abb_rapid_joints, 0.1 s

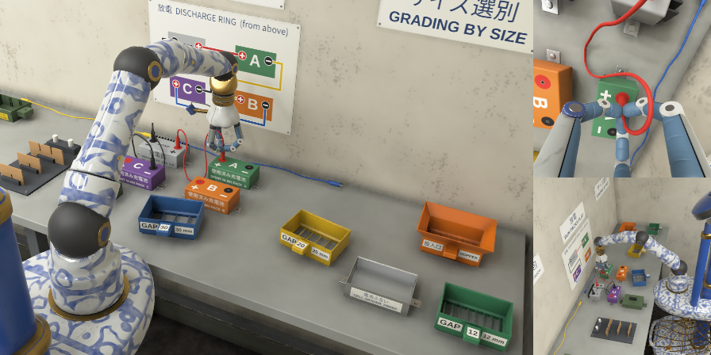R joints -8 42 -17 71 11 68 8, 615 -34 927, 1 0 -100, 96 -29 1, 2, tips 0 -7 133, 8 5 133, -8 5 133. Torso joints 473. Base. Camera -572 -617 1690, 79 30 -54, 39 -92 6
MoveAbsJ [-7.7,42.2,-16.7,71.2,11.2,68.1,7.9], vmax, fine, tool0;
g_MoveTo 1.9;
Set_thumb [0.0,-7.3,132.6];
Set_index [8.2,5.2,132.8];
Set_middle [-8.1,5.4,132.8];
Set_torso [473.3];
Set_base [0.0,0.0,0.0];

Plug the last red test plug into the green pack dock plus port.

MoveAbsJ [-7.6,42.7,-16.6,71.3,11.3,67.5,7.8], vmax, fine, tool0;
g_MoveTo 22.1;
Set_thumb [0.0,14.4,112.5];
Set_index [-18.7,-10.7,101.6];
Set_middle [18.8,-10.5,101.5];
